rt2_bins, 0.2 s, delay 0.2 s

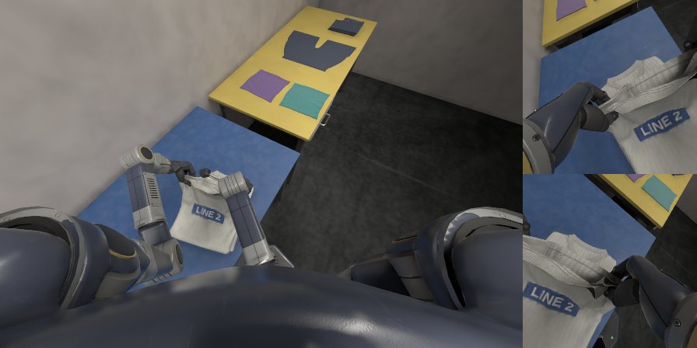R 348 113 205, -23 28 -93, 90 -31 -31, 2, tips 13 40 123, 22 56 126, 5 58 125, -12 54 121, -27 53 109. L 402 301 204, -35 -8 -93, -90 31 31, 1, tips 21 -43 123, 23 -61 126, 5 -57 124, -11 -48 120, -28 -54 109. Base. Head 0 62. Camera 96 2 861, 47 0 -88, 0 -100 0

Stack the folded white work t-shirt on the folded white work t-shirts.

0 133 126 122 129 131 128 255 128 128 128 128 128 128 128 128 128 128 128 128 128 128 128 133 127 122 129 131 128 255 128 128 128 128 128 128 128 128 128 128 128 128 128 128 128 128 128 128 128 128
